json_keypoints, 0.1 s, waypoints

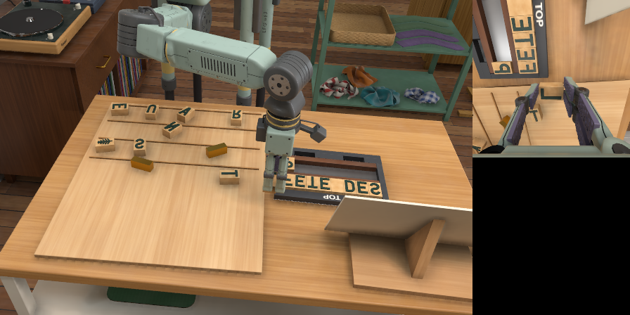R 658 386 87, -5 -2 -100, 98 18 -6, 44. Base. Camera 1369 521 728, -73 -23 -64, -33 94 3
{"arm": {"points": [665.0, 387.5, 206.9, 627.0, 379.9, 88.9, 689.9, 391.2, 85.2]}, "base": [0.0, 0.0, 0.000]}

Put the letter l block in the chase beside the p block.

{"arm": {"points": [563.8, 429.4, 201.9, 522.7, 420.1, 85.7, 580.4, 431.6, 79.5]}, "base": [-0.1, -0.2, -0.001]}
